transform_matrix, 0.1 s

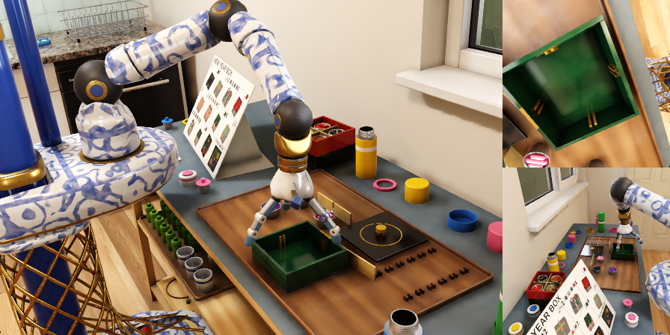R 310 -420 91, -9 0 -100, -55 83 5, 142, tips 0 -102 133, 89 51 134, -88 51 134. Base. Camera -187 -1277 725, 40 81 -43, 88 -47 -8
matrix: -0.829 -0.551 -0.093 0.310 -0.553 0.833 -0.004 -0.420 0.079 0.048 -0.996 0.091; gripper: 0.142; thumb: 0.000 -0.102 0.133; index: 0.089 0.051 0.134; middle: -0.088 0.051 0.134
base: 0.000 0.000 0.000

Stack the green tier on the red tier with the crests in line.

matrix: -0.854 -0.512 -0.090 0.305 -0.514 0.858 -0.008 -0.430 0.081 0.039 -0.996 0.086; thumb: 0.000 -0.102 0.132; index: 0.088 0.051 0.134
